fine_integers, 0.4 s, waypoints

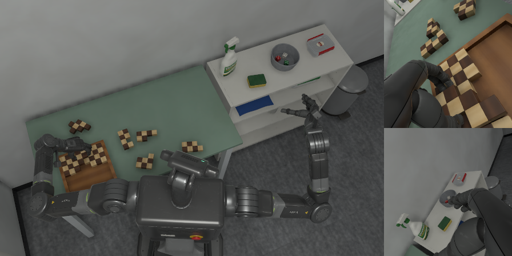R 400 -421 471, 67 60 -44, 63 -77 -9, 96, tips 15 -12 123, 21 106 124, 4 106 125, -13 107 122, -28 104 102. L 313 496 44, 0 -3 -100, -45 89 -2, 47, tips 16 -14 124, 24 -76 125, 6 -76 125, -10 -43 56, -22 -42 51. Base. Camera -327 -10 1661, 45 -1 -89, 4 -100 3
40010,-42070,47093,-22430,-7247,-13449,9600,1503,-1214,12303,2108,10576,12420,399,10640,12529,-1250,10679,12159,-2813,10443,10218,31291,49599,4367,7240,-30512,401,4705,1615,-1360,12439,2377,-7566,12512,593,-7565,12516,-1039,-4296,5570,-2205,-4210,5111,0,0,0

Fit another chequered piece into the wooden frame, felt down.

40021,-42099,47081,-22511,-7331,-13477,9600,1492,-1200,12307,2113,10562,12425,393,10631,12533,-1256,10665,12164,-2816,10434,10224,31231,49630,4558,7363,-30482,375,5372,1552,-957,12449,2380,-7973,12519,632,-7973,12530,-1013,-4242,5567,-2137,-4125,5078,6,18,-3
